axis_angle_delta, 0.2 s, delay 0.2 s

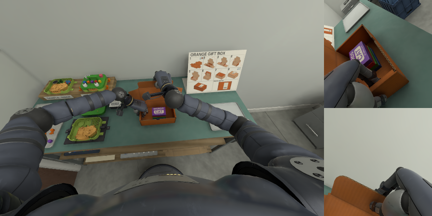R 569 -18 260, 58 25 -78, 80 -1 60, 1, tips 15 35 125, 21 52 126, 4 50 124, -12 48 122, -28 51 110. L 500 89 41, 2 6 -100, 8 99 7, 5, tips 16 -33 124, 24 -53 126, 5 -52 124, -10 -44 56, -22 -41 50. Base. Head -6 56. Camera 121 -7 669, 56 -6 -83, -10 -99 0

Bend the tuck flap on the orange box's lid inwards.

right position: -1.4 0.0 -0.8; rotation: 0.02 -1.00 0.01 18.0; gripper: 0.0; thumb: 0.2 1.7 -0.6; index: -0.1 -0.5 -0.3; middle: 0.0 0.0 0.0; ring: 0.0 -0.2 -0.1; little: 0.0 -0.1 0.0
left position: 0.0 0.0 0.1; rotation: 0.88 0.13 -0.45 0.1; gripper: 0.0; thumb: 0.0 -1.4 -0.5; index: -0.1 0.7 -0.2; middle: 0.0 0.6 -0.3; ring: 0.0 0.0 0.0; little: 0.0 0.0 0.0
base: 0.0 0.0 0.0
